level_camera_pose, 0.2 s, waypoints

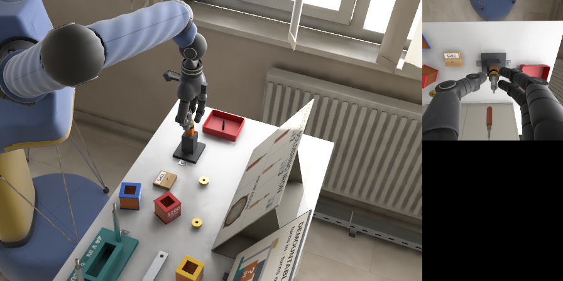R -13 1042 1189, -1 100 0, 42 1 91, 24, tips 0 -24 176, 15 23 178, -15 22 178. Camera 1182, 3 69 73, 100 -5 0
R497761547499600500542501591024t500500500i500500500m500500500

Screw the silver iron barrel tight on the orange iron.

R497760547500600499501501600024i500501501m500501500
